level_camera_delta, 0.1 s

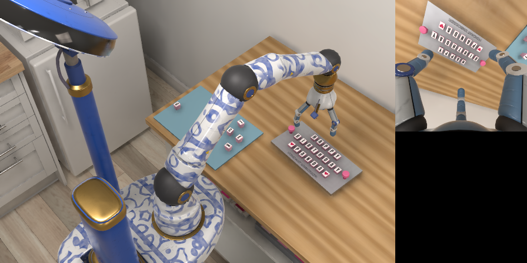R 327 1325 1152, 1 100 -1, -61 1 80, 116, tips 0 -66 147, 57 33 147, -57 33 147. Base. Camera 1513, -3 76 65, 100 5 0

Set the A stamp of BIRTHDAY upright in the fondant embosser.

R489491512501500502527t500485500i514508499m486508499 B500500500
